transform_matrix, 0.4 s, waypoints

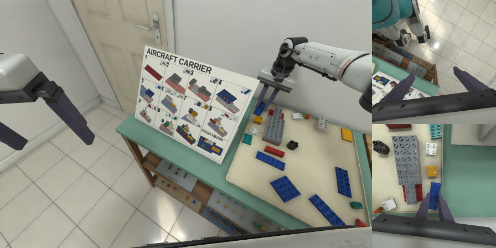R 612 -402 28, 0 0 -100, 70 72 0, 25. L 340 250 244, 0 0 -100, 0 100 0, 128. Base. Camera 147 -7 498, 64 -6 -77, -9 -100 0
right matrix: -0.718 0.696 -0.003 0.612 0.696 0.718 0.002 -0.402 0.003 -0.001 -1.000 0.028; gripper: 0.025
left matrix: -1.000 -0.001 0.001 0.340 -0.001 1.000 0.000 0.250 -0.001 0.000 -1.000 0.244; gripper: 0.128
base: 0.000 0.000 0.000

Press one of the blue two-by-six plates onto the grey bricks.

right matrix: -0.525 0.851 0.000 0.596 0.851 0.525 0.001 -0.372 0.001 0.001 -1.000 0.065; gripper: 0.013
